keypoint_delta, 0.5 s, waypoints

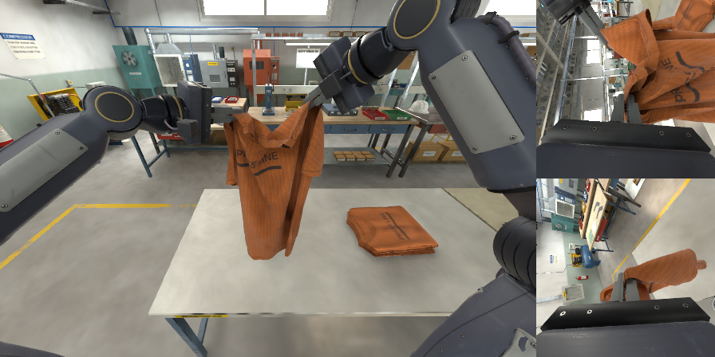R 96 96 440, -42 58 69, 56 77 -31, 3. L -76 122 438, 74 17 66, -21 98 -2, 5. Base. Head 0 35. Camera 1610, 0 58 82, 100 0 0

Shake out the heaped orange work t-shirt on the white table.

R510506497523492517511487516 L501475491452526529450537537 B500500500
